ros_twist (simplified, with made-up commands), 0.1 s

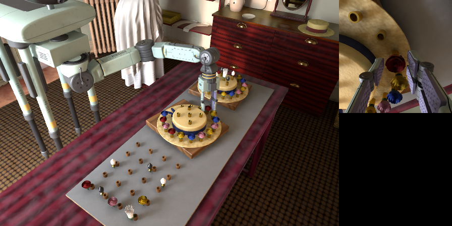R 761 300 900, 14 -10 -99, 59 81 0, 38. Base. Camera 1152 -604 1639, -44 64 -63, 82 57 1

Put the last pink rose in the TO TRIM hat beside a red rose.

twist: {linear: {x: 0.000, y: -0.017, z: 0.140}, angular: {x: 0.00, y: 0.00, z: 0.00}}
gripper: {position: 0.038}
cmd_vel: {linear: {x: 0.000, y: 0.000}, angular: {z: 0.00}}
